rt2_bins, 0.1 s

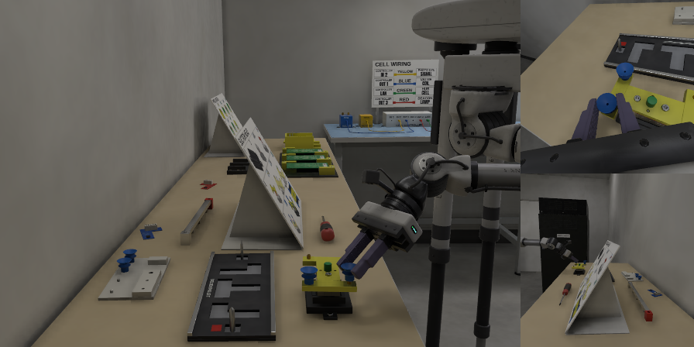R 734 51 89, 78 -12 -61, -16 -99 -1, 28. Base. Camera 1382 601 436, -62 -76 -21, -77 64 -2

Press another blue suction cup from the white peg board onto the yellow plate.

0 128 128 126 128 128 128 255 128 128 128
